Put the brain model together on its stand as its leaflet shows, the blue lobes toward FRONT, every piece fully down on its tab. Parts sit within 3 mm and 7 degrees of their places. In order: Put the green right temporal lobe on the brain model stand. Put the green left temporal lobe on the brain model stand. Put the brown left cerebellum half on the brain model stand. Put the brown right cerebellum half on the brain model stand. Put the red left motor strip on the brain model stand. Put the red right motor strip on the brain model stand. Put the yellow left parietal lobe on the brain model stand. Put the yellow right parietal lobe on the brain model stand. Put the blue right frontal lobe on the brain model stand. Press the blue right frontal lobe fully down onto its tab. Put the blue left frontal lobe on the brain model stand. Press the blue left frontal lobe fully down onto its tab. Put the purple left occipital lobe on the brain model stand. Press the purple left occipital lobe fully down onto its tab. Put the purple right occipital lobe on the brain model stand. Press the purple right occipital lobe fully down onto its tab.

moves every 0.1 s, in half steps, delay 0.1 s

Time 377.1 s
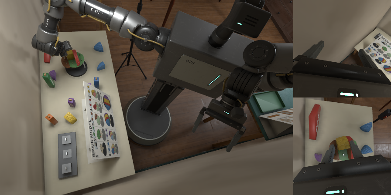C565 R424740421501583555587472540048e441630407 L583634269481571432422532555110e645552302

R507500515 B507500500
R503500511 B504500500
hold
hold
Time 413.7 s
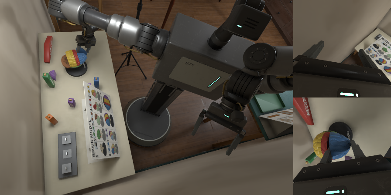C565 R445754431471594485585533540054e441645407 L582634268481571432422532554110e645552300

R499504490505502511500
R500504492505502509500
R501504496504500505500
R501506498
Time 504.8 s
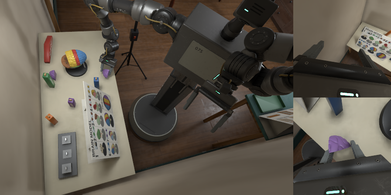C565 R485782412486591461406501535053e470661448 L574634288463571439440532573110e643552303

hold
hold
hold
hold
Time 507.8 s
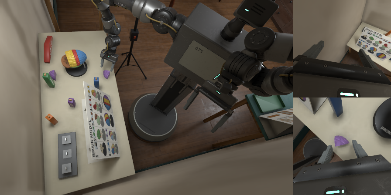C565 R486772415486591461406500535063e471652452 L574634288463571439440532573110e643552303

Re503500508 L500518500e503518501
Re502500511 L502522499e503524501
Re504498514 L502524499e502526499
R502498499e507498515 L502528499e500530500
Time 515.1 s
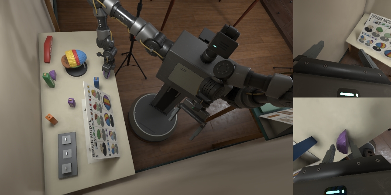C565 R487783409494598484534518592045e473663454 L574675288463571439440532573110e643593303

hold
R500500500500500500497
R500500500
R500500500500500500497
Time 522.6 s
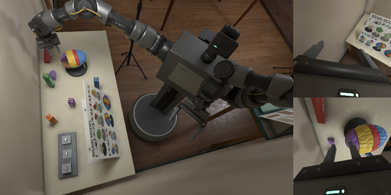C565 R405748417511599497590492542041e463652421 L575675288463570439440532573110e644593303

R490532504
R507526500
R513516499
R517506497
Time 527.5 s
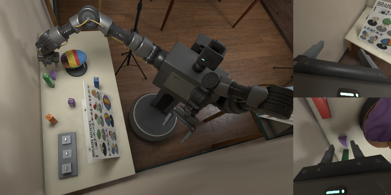C565 R398767404485599499598515512052e465669422 L574697288463571439440532573110e643615303

R498520497
hold
hold
R502500499
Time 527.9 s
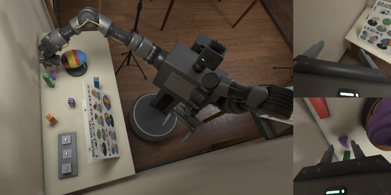C565 R398771403483598498598517510055e464672423 L574697288463571439440532573110e643615303

hold
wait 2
R498522494
R499546487
R499556487
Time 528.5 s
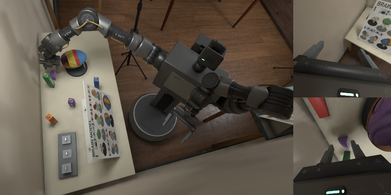C565 R398775402483599498598517510055e463674421 L575697288463570439440532573110e643615303

R495548489
R496534493
R500522496
R501510497
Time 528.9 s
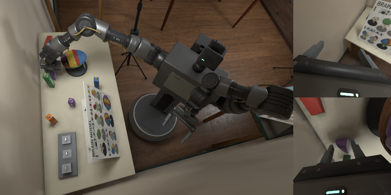C565 R397783400483599499598517510055e461679419 L574697288463571439440532573110e643615303

hold
hold
R500500500500500500497
hold
R502498499
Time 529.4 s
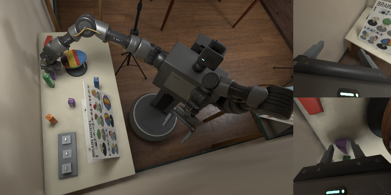C565 R397783400483599498598517510052e461680419 L574697288463571439440532573110e643615303

R502498499500500500497
hold
R500500500500500500497
hold
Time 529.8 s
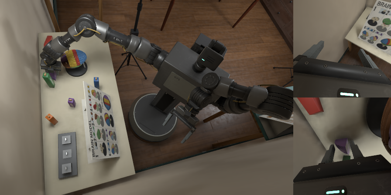C565 R397783400483599498598517510046e461680419 L574697288463571439440532573110e643615303

R500500500500500500497
hold
R500498500500500500497
hold
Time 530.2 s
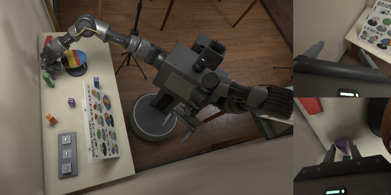C565 R397783400483599498598517510040e461680419 L574697288463571439440532573110e643615303

R500500500500500500497
hold
R502500499500500500497
hold
R500500500500500500497
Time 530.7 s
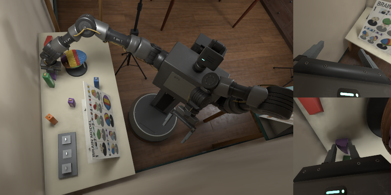C565 R397783400483599499598517510036e461680419 L574697288463571439440532573110e643615303

R500500500
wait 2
R503468501501498497500
R506434501503494493500
R511408503508486486500
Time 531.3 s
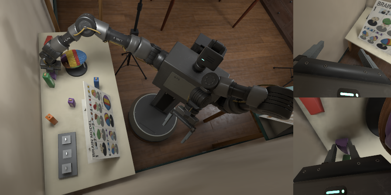C565 R397777400485599499598515512036e462676419 L574697288463571439440532573110e643615303

R518402505512478478500
R522398505515474474500
R527402505513474473500
R535412506512474474500
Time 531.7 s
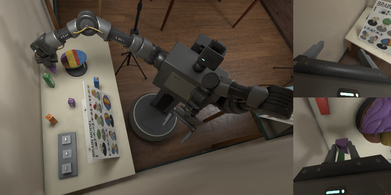C565 R402758401500600506596498528036e464666409 L574697288463571439440532573110e643615303

R545424512510476475500
R556452514507480477500
R561480518505482478500
R553508524504486481500
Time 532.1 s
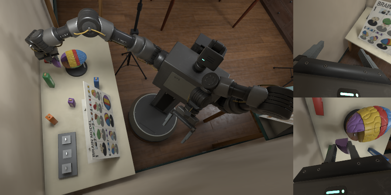C565 R410748403513599511590484540036e467659404 L575697288463571439440532573110e643615303

R539522528503488486500
R523526526
R512518519
R504510510502500499500
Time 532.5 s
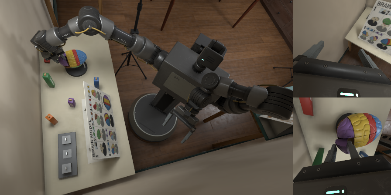C565 R417751408520597514586476546036e468658406 L574697288463571439440532573110e643615303

R502504503
hold
hold
hold
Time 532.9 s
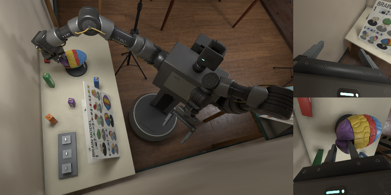C565 R417752409520597515585475546036e467659406 L574697288463571439440532573110e643615303

hold
R504502502
R505504504
R503504505
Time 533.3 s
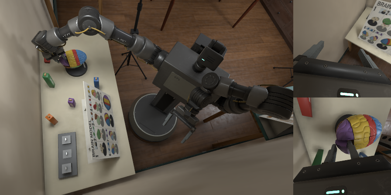C565 R418753409520597515586475546036e468659407 L574697288463571439440532573110e643615303

R502502503
R501504502
R501508502
R500508500498498501500
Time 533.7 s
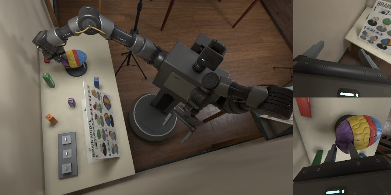C565 R418754410520597515586475546036e467659407 L574697288463571439440532573110e643615303

R502504499498500501500
R502504499501502502500
R502504499502506503500
R501504497503508505500
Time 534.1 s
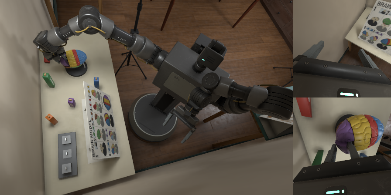C565 R417754410518597515586477545036e467659408 L575697288463571439440532573110e643615303

R501504497502508506500
R502502499499504510500
R504502500494502513500e515478535
R506502501493500516500
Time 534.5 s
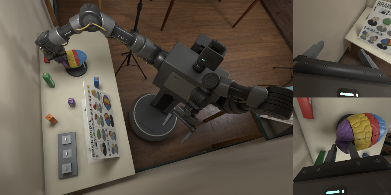C565 R418755409513598514589482542036e468658410 L574697288463571439440532573110e643615303

R506502501493498516500
R503502501495498510500
hold
R500500500
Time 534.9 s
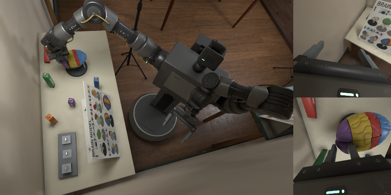C565 R418755410504599510590492543036e471654419 L575697288463571439440532573110e644616303

hold
hold
R500500500500500500504
R500498500
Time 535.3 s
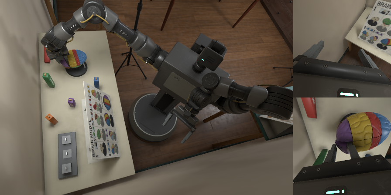C565 R418755409504599510590492543040e471654418 L574697288463571439440532573110e644616303

R499484498
R498470494500502500500
R495456489
R492454484500502500500
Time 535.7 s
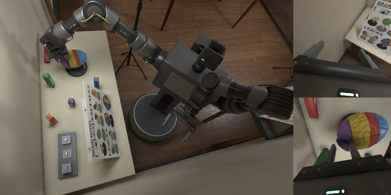C565 R418751409504599510590492542040e472652418 L574697288463571439440532573110e644616303

R480472472
R472498463
R466514458
R467520462
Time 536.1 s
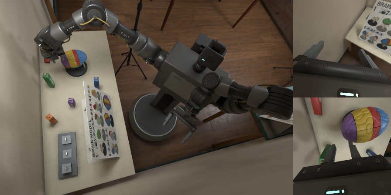C565 R413748402504599510591492542040e471653410 L575697288463571439440532573110e644616303

R480526475
R496530490
R505526504
R509516511 L501500502
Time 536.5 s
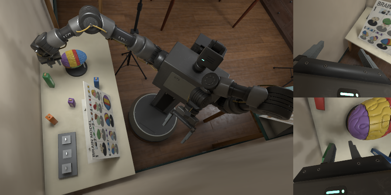C565 R410753399504599510591492542040e469657407 L574697288463571439440532573110e644616303

R509508514
R510502515
R508500516
R508498516
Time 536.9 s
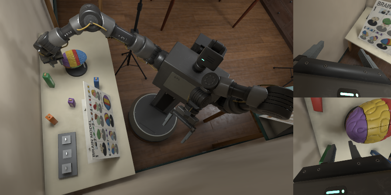C565 R412754402504599510591492542040e469657410 L574697288463571439440532573110e643616303

hold
hold
R499498498
R498494494
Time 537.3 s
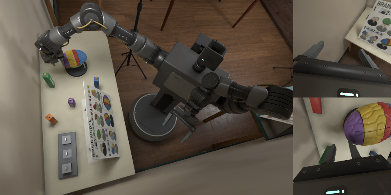C565 R413754403504599510591492542040e469656411 L574697288463571439440532573110e643616303

R496480490
R496466490
R497462495
R501468497
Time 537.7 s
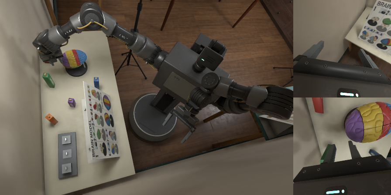C565 R412749402504599510591492542040e470654410 L574697288463571439440532573110e643616303

R499480498
R499490498
hold
hold
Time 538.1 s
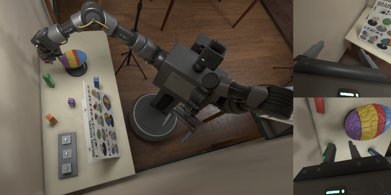C565 R412746401504599510591492542040e471653409 L574697288463571439440532573110e643616303

hold
R508476486496500500500
R516454469489500497500
R526432451479502497500
R532428442468502494506
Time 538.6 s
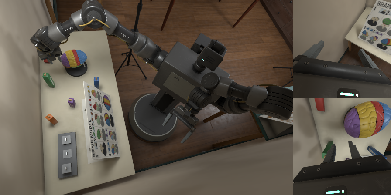C565 R414741398505600505591493542040e474649411 L574697288463571439440532573110e643616303

R536430430462502493500
R538440422462502493516
R543456414462502493500
R546468407462502493510
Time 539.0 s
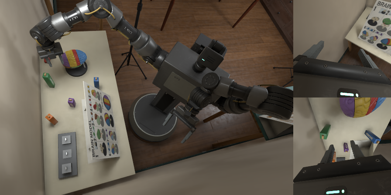C565 R420729385508598484591499541056e477645420 L575697288463571439440532573110e643616303

R550478403461502491500
R550484403461502491511
R550492403460502492500
R548494404461502494508
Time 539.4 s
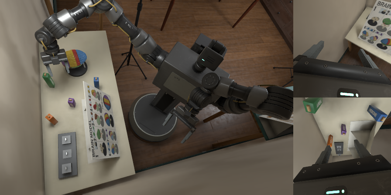C565 R429724367513591460592505540077e477650432 L575697288463571439440531573110e643616303

R546496407462502493500
R541494415467502492505
R535496431472502494500
R527496450479502497500
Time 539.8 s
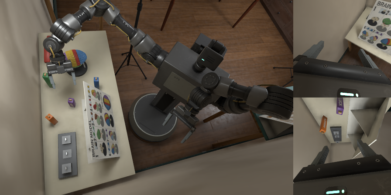C565 R438723349516577439593510537090e473663440 L574697288463571439440532573110e643616303

R516498473
R505498490494500499500
hold
hold
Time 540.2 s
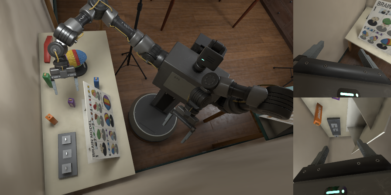C565 R442722342516571431593512535090e471669442 L574697288463571439440532573110e643616303

hold
hold
hold
hold
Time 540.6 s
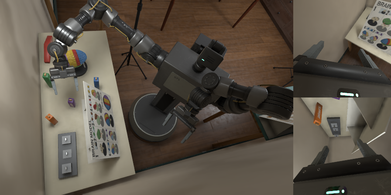C565 R442722342517571431593512535090e471669442 L574697288463571439440532573110e643616303

hold
hold
hold
hold
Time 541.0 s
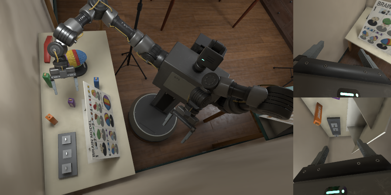C565 R442722342517571431593512535090e471669442 L574697288463571439440532573110e643616303

done
